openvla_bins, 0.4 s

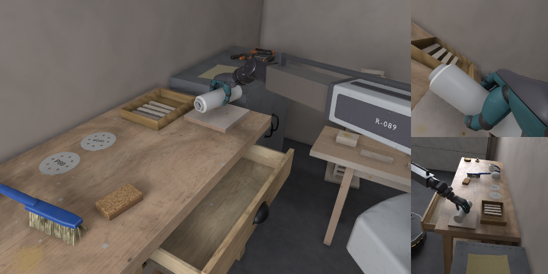R 50 -163 1219, -22 68 70, -64 -64 43, 61, tips 16 7 123, 21 83 123, 4 84 123, -13 83 120, -28 81 106. Camera 1470, 0 -85 -52

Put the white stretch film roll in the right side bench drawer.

152 151 92 118 124 113 126 127 128 128 128 128 128 128 128 128 128 128 128 128 128 128
